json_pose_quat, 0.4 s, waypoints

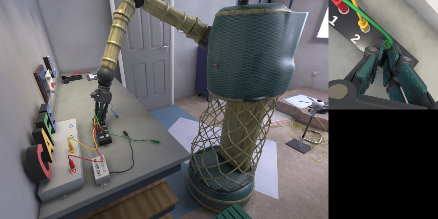R 848 -164 67, 32 15 -93, 46 -89 1, 12. Base. Camera 865 716 516, -38 -80 -46, -90 44 -2
{"arm": {"position": [0.848, -0.164, 0.067], "rotation": [0.038, -0.956, -0.231, -0.177], "gripper": 0.012}, "base": [0.000, 0.000, 0.000]}

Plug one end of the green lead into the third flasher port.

{"arm": {"position": [0.847, -0.164, 0.054], "rotation": [0.038, -0.956, -0.232, -0.173], "gripper": 0.000}, "base": [0.000, 0.000, 0.001]}
